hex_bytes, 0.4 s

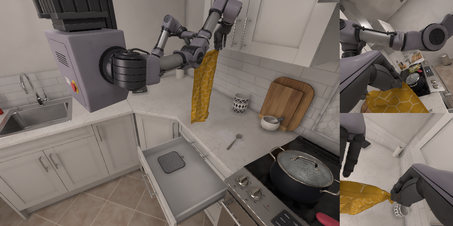R 278 196 1022, 0 100 0, -10 0 100, 0, tips 14 39 125, 21 50 126, 5 52 125, -11 47 122, -28 48 109. L 139 196 953, 31 85 -42, -58 52 63, 0, tips 14 -39 126, 20 -46 124, 5 -50 127, -11 -47 122, -28 -48 109. Base. Camera 1052, -1 53 85, 100 3 0

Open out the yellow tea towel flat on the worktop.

800800800800800800FED800800800800800800800800800800800800800800800800800800800800800FFF800800800800800800800800800800800800800800800800800800
